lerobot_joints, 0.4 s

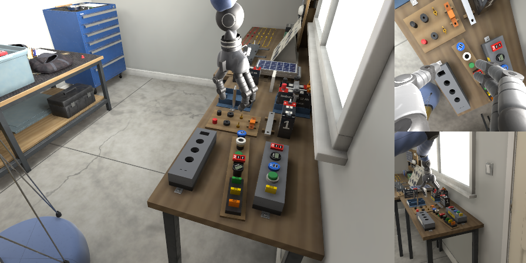R joints -34 120 17 99 -60 13 -142, 716 -679 206, 14 -7 -99, -17 -99 4, 76, tips 0 -56 177, 15 42 178, -15 42 178. Torso joints 687. Base. Camera 59 -1063 585, 63 53 -56, 64 -77 0
{"j1.pos": -34.3, "j2.pos": 119.8, "j3.pos": 17.2, "j4.pos": 99.0, "j5.pos": -59.9, "j6.pos": 13.1, "j7.pos": -142.1, "grip.pos": 50, "thumb_x.pos": 0.0, "thumb_y.pos": -56.2, "thumb_z.pos": 176.7, "index_x.pos": 15.2, "index_y.pos": 42.4, "index_z.pos": 178.0, "middle_x.pos": -15.2, "middle_y.pos": 42.4, "middle_z.pos": 178.0, "t1.pos": 686.6, "forward.pos": 0.0, "left.pos": 0.0, "turn_left.pos": 0.0}

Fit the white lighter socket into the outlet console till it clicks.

{"j1.pos": -44.4, "j2.pos": 125.5, "j3.pos": 12.8, "j4.pos": 87.9, "j5.pos": -53.0, "j6.pos": 25.0, "j7.pos": -144.8, "grip.pos": 32, "thumb_x.pos": 0.0, "thumb_y.pos": -38.1, "thumb_z.pos": 176.7, "index_x.pos": 15.2, "index_y.pos": 30.5, "index_z.pos": 178.1, "middle_x.pos": -15.2, "middle_y.pos": 30.5, "middle_z.pos": 178.1, "t1.pos": 686.9, "forward.pos": -0.1, "left.pos": -0.1, "turn_left.pos": 0.0}
